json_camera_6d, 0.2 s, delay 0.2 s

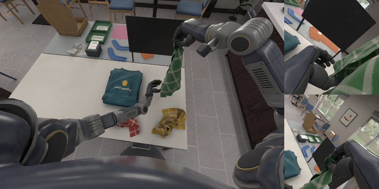R 147 -211 489, -24 11 97, -50 -86 -2, 0, tips 15 46 121, 21 57 125, 4 57 124, -13 53 122, -28 55 109. L 135 -66 825, 90 -25 37, 40 81 -43, 37, tips 15 -21 125, 21 -73 126, 4 -73 125, -12 -73 122, -27 -75 110. Base. Head 8 62. Camera 1681, 0 -47 -88
{"right": {"position": [0.147, -0.211, 0.489], "rotation": [-0.831, 0.491, -0.261, -0.503, -0.864, -0.023], "gripper": 0.000, "thumb": [0.015, 0.046, 0.121], "index": [0.021, 0.057, 0.125], "middle": [0.004, 0.057, 0.124], "ring": [-0.013, 0.053, 0.122], "little": [-0.028, 0.055, 0.109]}, "left": {"position": [0.135, -0.066, 0.825], "rotation": [0.188, -0.532, -0.825, 0.401, 0.809, -0.430], "gripper": 0.037, "thumb": [0.015, -0.021, 0.125], "index": [0.021, -0.073, 0.126], "middle": [0.004, -0.073, 0.125], "ring": [-0.012, -0.073, 0.122], "little": [-0.027, -0.075, 0.110]}, "base": [0.000, 0.000, 0.000], "head": [0.141, 1.081]}

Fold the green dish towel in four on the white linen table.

{"right": {"position": [0.147, -0.211, 0.489], "rotation": [-0.831, 0.492, -0.260, -0.504, -0.864, -0.023], "gripper": 0.000, "thumb": [0.017, 0.057, 0.116], "index": [0.020, 0.048, 0.121], "middle": [0.004, 0.055, 0.123], "ring": [-0.013, 0.053, 0.122], "little": [-0.028, 0.055, 0.109]}, "left": {"position": [0.137, -0.067, 0.826], "rotation": [0.189, -0.534, -0.824, 0.411, 0.805, -0.428], "gripper": 0.036, "thumb": [0.015, -0.021, 0.125], "index": [0.021, -0.072, 0.125], "middle": [0.004, -0.073, 0.125], "ring": [-0.012, -0.073, 0.122], "little": [-0.027, -0.075, 0.110]}, "base": [0.000, 0.000, 0.000], "head": [0.141, 1.080]}
